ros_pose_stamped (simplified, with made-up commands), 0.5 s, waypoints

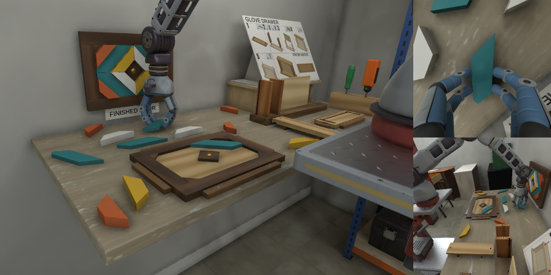R 913 80 23, 1 0 -100, 80 60 1, 36, tips 19 -25 147, 18 27 147, -18 25 148, -18 -26 147. Camera 158 526 287, 71 -62 -34, -64 -76 4
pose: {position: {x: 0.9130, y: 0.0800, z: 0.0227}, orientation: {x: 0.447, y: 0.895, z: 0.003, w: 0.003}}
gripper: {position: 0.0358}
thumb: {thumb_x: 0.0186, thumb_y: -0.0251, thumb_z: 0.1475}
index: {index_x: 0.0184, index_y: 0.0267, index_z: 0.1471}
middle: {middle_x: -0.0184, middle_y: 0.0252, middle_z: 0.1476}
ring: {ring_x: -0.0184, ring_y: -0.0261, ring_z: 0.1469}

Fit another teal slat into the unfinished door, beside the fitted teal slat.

pose: {position: {x: 0.8632, y: 0.0753, z: 0.0576}, orientation: {x: 0.433, y: 0.901, z: 0.003, w: 0.001}}
gripper: {position: 0.0183}
thumb: {thumb_x: 0.0186, thumb_y: -0.0115, thumb_z: 0.1430}
index: {index_x: 0.0184, index_y: 0.0090, index_z: 0.1416}
middle: {middle_x: -0.0184, middle_y: 0.0089, middle_z: 0.1420}
ring: {ring_x: -0.0184, ring_y: -0.0101, ring_z: 0.1418}
